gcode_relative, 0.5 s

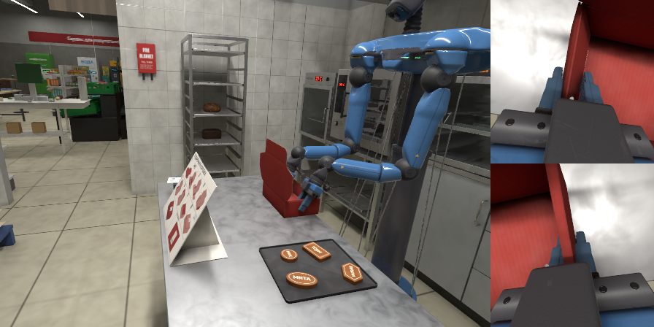R 495 -215 821, 46 -1 -89, -1 -100 0, 13. L 496 33 842, 50 -1 -87, 2 -100 2, 29. Base. Camera 1104 1057 1398, -30 -91 -30, -95 30 4

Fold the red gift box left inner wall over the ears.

T1 G91 G1 X0.0 Y0.0 Z0.0 A0.0 B0.0 C0.0 S0.2
T2 G91 G1 X-0.4 Y10.5 Z-2.9 A0.4 B0.2 C0.4 S0.0
M100 (base) 0.1 -0.1 -0.1
